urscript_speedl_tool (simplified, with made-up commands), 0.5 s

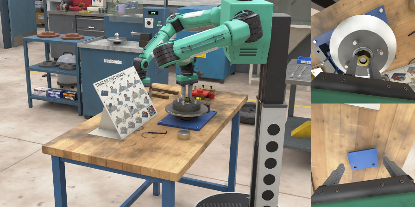R -88 768 2523, -1 100 -1, -100 -1 10, 104. L 168 675 2235, 0 100 -1, -84 0 -54, 29. Base. Camera 806, 0 30 95, 100 0 0

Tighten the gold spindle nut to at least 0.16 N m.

right: speedl(in_tool([0.000, 0.000, 0.000, 0.00, 0.00, 0.00]), a=5)
right: rq_move(14)
left: speedl(in_tool([0.001, -0.004, 0.000, 0.01, 0.00, 2.08]), a=5)
left: rq_move(255)
set_base([0.000, 0.000, 0.000])
